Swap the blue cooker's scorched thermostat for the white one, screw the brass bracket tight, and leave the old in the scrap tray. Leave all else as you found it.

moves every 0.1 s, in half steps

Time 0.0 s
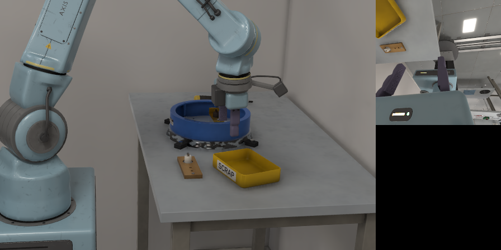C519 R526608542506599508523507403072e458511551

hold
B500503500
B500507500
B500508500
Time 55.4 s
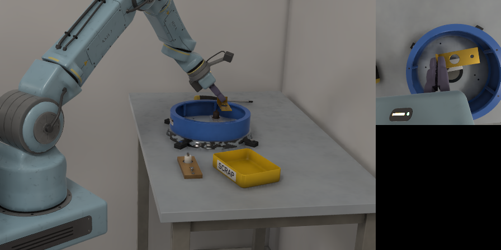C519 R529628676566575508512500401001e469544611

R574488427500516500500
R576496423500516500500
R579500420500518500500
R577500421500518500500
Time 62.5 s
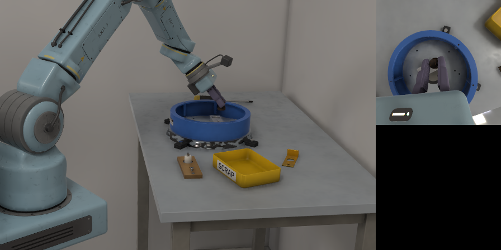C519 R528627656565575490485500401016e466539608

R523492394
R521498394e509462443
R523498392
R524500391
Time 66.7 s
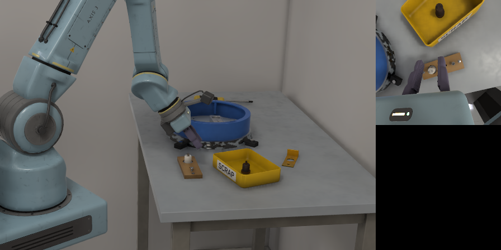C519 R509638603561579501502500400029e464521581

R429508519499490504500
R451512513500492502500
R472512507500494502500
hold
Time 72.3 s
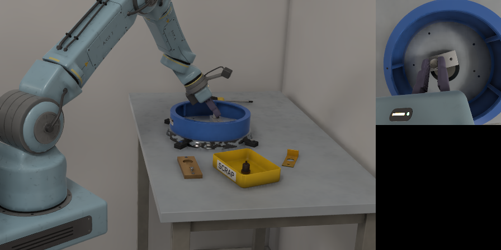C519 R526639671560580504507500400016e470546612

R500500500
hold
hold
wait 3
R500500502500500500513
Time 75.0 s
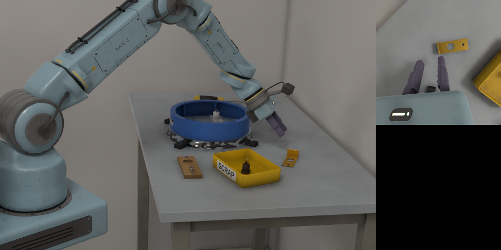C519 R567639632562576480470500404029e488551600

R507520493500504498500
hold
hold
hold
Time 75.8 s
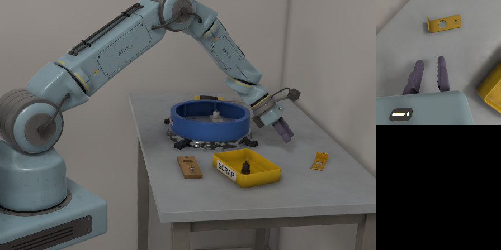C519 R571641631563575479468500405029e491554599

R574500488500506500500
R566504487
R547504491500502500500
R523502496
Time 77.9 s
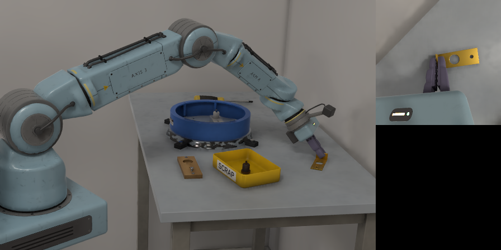C519 R593650626562575476464500407002e503573597

R500492502
R500474502
R493452507500496500500
R481436515500492500500
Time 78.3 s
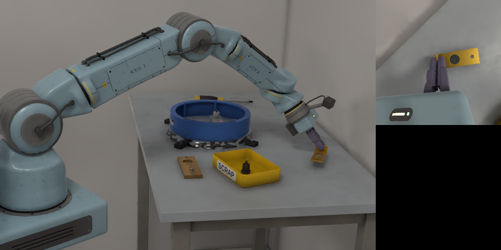C519 R592644626562575477465500406001e502570596

R469426524500488500500
R457420532500486500500
R443434542500484500500
R428460553500484500500
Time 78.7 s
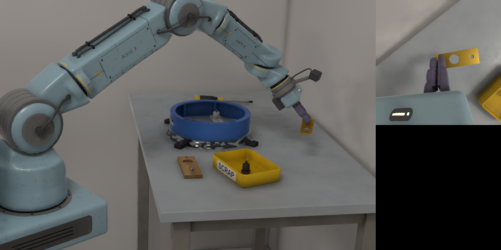C519 R581628635564575485477500403001e494555595

R419484557500484500500e456458514
R417496561500484500500e458466516
R415498561500486500500
R414498562500486500500
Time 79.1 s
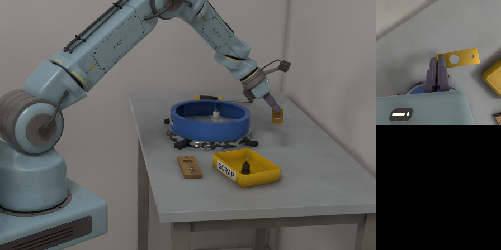C519 R562627648566575492488500401001e484547599

R415500559500486502500
R417500559500484502500
R415500561500484500500
R415500561500486500500
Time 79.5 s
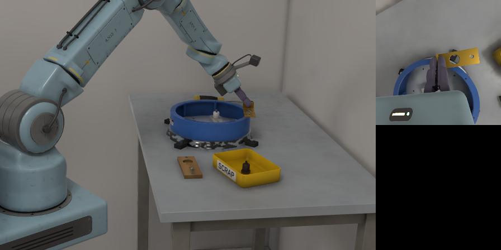C519 R544626661566575500500500400001e475542605

R415502561500486500500
R417504561500486500500
R417506559500486500500
R422512554500486500500e471502523
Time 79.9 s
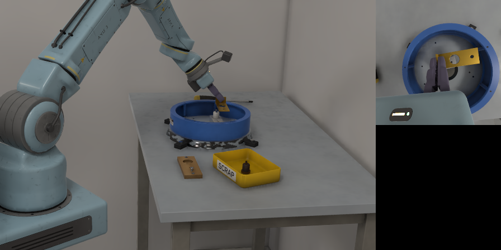C519 R528627672566575506509500400001e466541611

R434516546500488500500
R453514533500490500500
R474510519
R491504506
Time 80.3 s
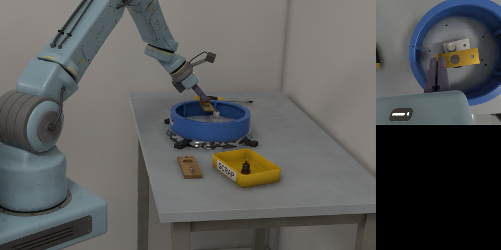C519 R516630680565575511516500401001e462542614

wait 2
R500500500
R502500500
R514502503498500502500
R528504503
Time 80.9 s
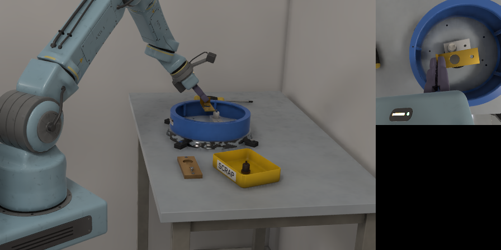C519 R517630680565575511516500401001e462543615

R534508505498500502500
R529510506
R518514504
R508516502
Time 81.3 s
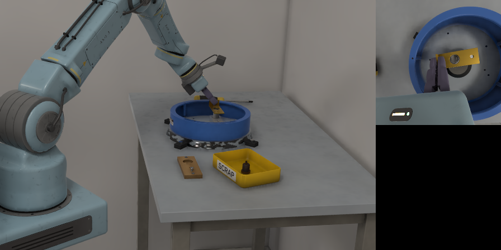C519 R524633681564576510516499401001e466547615

R500514500
R500514500
R498514500
R498516500
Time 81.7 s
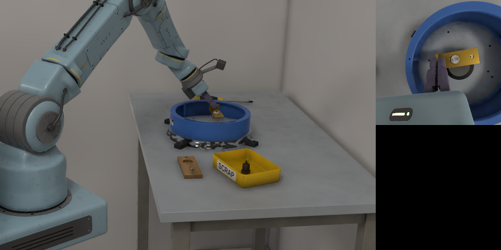C519 R524636681564576510516499401001e466548617

R500516500
R500512500
R500506500500500502500
hold
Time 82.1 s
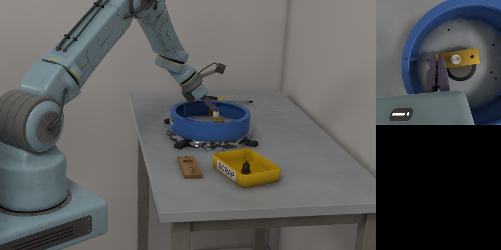C519 R524638681564576510516499401001e467550617

hold
R500502500500500500510
R500502498500500500509
hold
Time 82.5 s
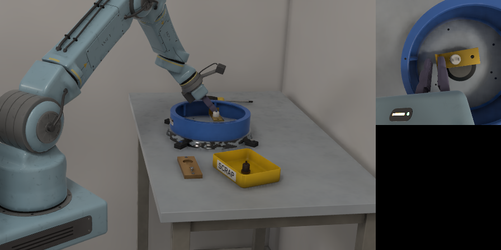C519 R524639681564576510516499401015e467550618

R500500500
R500498500
R500486498
R499472494
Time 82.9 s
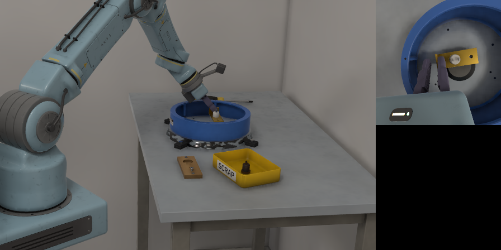C519 R524638681564576510516499401015e467549617

R496464477499500506500
R492462456498498512500
R488470428498498518500
R482480405498498522500
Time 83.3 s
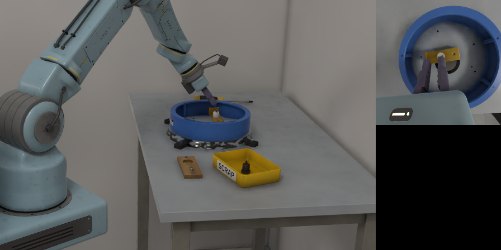C519 R522630672558581509518499402015e468540608

R480492394497498524500
R479500392495498524500
R479502390495498524500
R479502392495498524500
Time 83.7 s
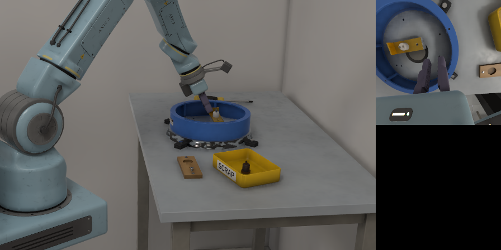C519 R518629651545589508519499402015e470529591

R479502390495498526500
R479502392495498526500
R479500392497498524500
R479502392497498524500
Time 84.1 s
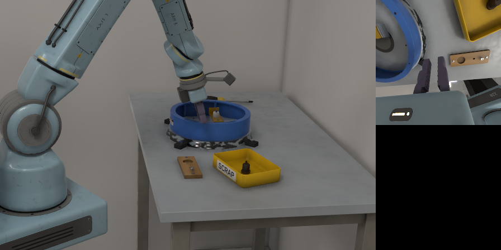C519 R513630625527596506522500402015e472522573

R480512394495498526500
R480522396495496526500
R482540407495496524500
R483554419496498522500
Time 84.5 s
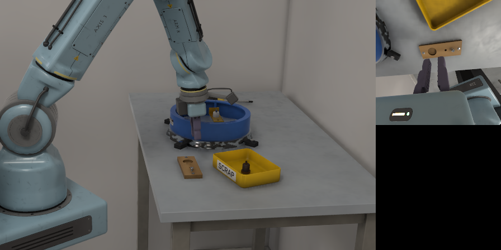C519 R509633605512599503524500403015e476521558

R489548445495500517500
R491534464496500511500
R496518481499500506500
hold
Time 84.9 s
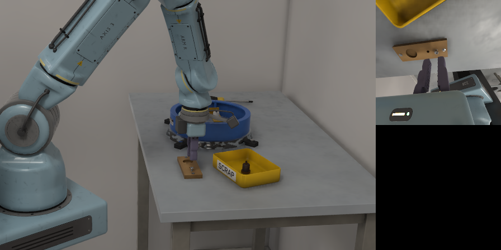C519 R507642594501600500525500403015e482525554

hold
hold
R500510500
R500520500
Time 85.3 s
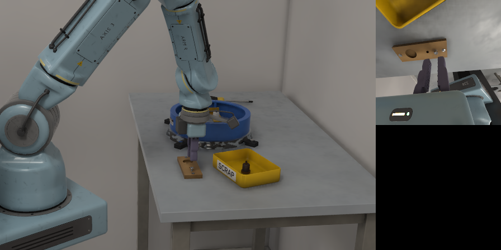C519 R507643593500600500524500403015e483526554

R500526500
R500526500
R500518502
R500512502
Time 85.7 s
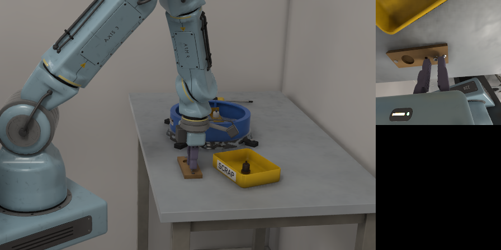C519 R507648594500600500524500403015e486528556

hold
R500502500
hold
hold
R500500500500500500485
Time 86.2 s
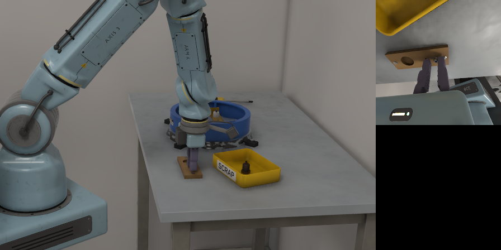C519 R507649594500600500524500403015e486529557

hold
hold
hold
hold
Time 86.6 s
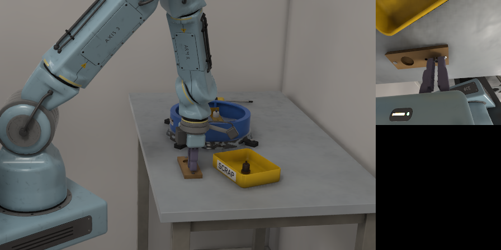C519 R507649594500600500524500403007e486529557

hold
R500494502
R501484504500498502500
R504470513
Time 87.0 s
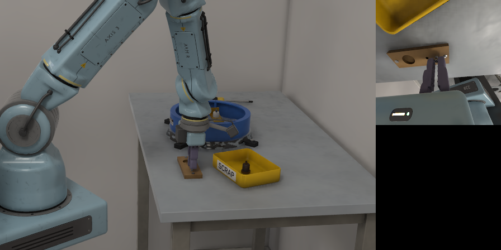C519 R507647594500600500525500403007e486528556

R509458526500496500500
R512444543500492500500
R517430558500490500500
R520434575500490500500
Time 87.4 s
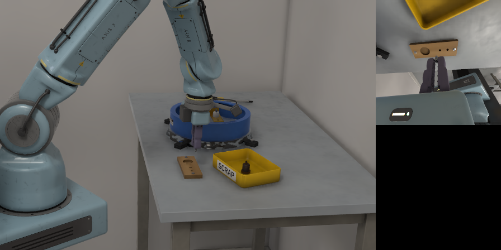C519 R510635603500600500530500405007e482525555

R523454588500488500500
R525474599500488500500
R527492601500490500500
R526500603500490500500
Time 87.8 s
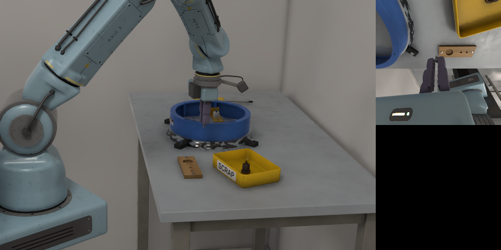C519 R515628624500600500538500407007e486530565

R528502604500490500500
R528502605500488498500
R528504604500488498500
R527512601500490500500
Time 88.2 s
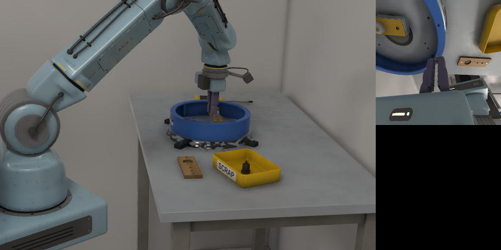C519 R521629646500600500545500411007e491541581

R524524594500490500500
R519528577500492500500
R516524554500494498500
R510518533500496498500
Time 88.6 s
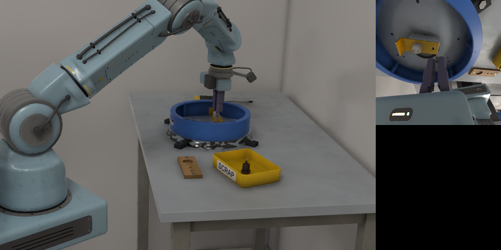C519 R525634663500600499550500414007e494554595

hold
hold
hold
hold
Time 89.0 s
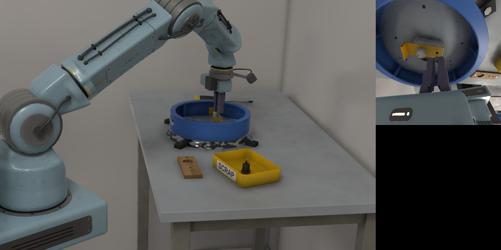C519 R526635665500600499551499414007e494555596

R500500500
R500504500
R502510498
R502512498
R502510498
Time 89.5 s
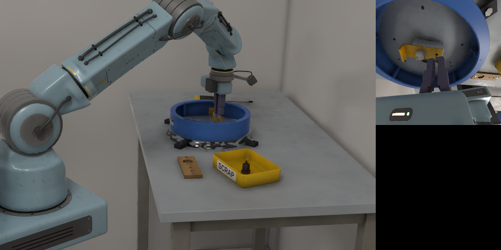C519 R526636665500600499551499414007e494556596

R500508500
R500510500
R500510500
R500510500
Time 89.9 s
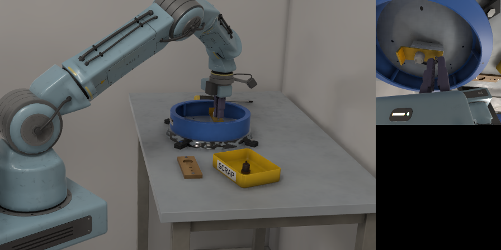C519 R526638665500600499551499414007e495557596

R500508500
R500506500
R500500500
hold
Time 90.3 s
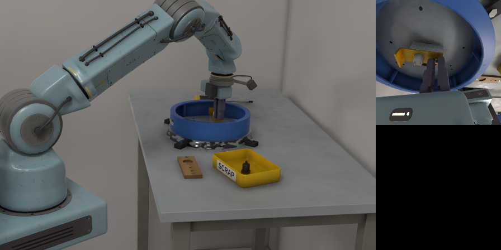C519 R526639665500600499551499414007e495558596

hold
hold
hold
hold
R500502500502518500500
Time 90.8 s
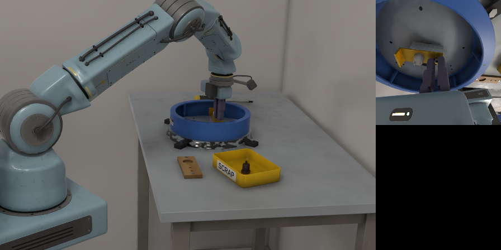C519 R526639665500600499551499414007e495557596

R498502500502542500500
R498502502500570500500
R496502501500592500500
R496502501500602500500
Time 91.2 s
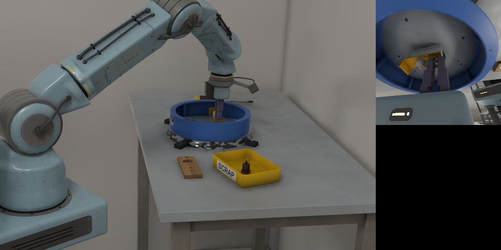C519 R526639664500600500514500401007e493556598

R496502501498606500500
R496502501498606500500
R497502504498604500500
R497502504498606502500
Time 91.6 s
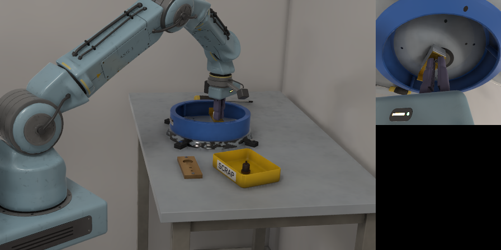C519 R525639665500600501432501426007e488553601

R497502504498610500500
R497502505498610500500
R499502506498614500500
R499502506498612500500
